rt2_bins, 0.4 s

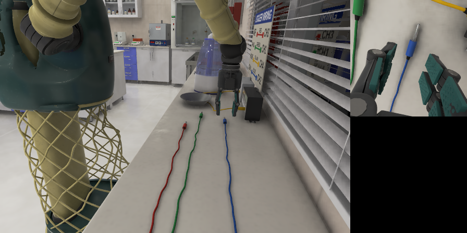R 714 -193 963, 0 0 -100, 100 -8 0, 47. Base. Camera 591 -979 1243, -9 92 -38, 100 10 1

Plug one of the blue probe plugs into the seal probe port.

0 129 127 111 126 129 128 188 128 128 128
